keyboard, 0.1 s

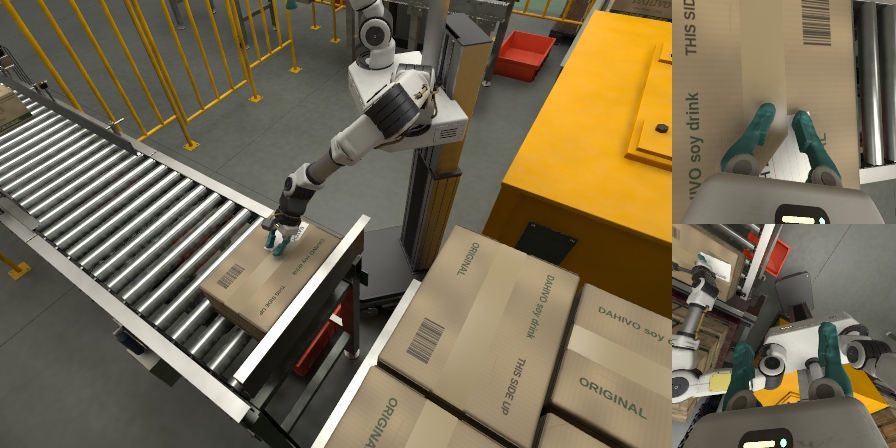R -124 313 936, 0 100 0, -19 0 98, 72. L -209 805 580, -45 80 -39, -66 0 75, 20. Camera 1836, -4 77 63, 100 5 0

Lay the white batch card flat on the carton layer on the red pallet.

L> d8 w15
